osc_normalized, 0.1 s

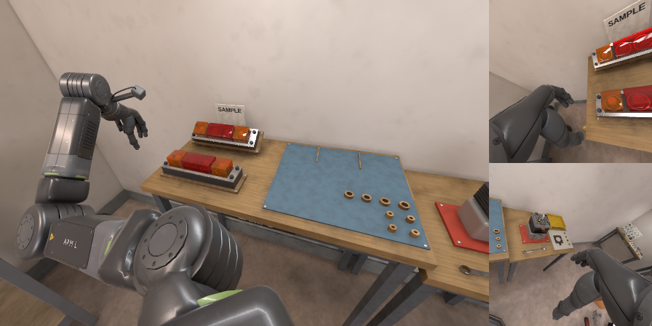R 431 -57 338, 0 0 -100, 100 0 0, 96, tips 15 -12 123, 21 106 124, 4 106 125, -13 107 122, -28 104 102. L -76 747 176, 0 0 -100, -21 -98 0, 60, tips 15 -9 124, 24 -84 125, 6 -84 125, -10 -40 66, -22 -39 59. Base. Head 69 36. Camera 61 84 485, 25 76 -60, 93 -36 -7

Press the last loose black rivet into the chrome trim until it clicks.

done
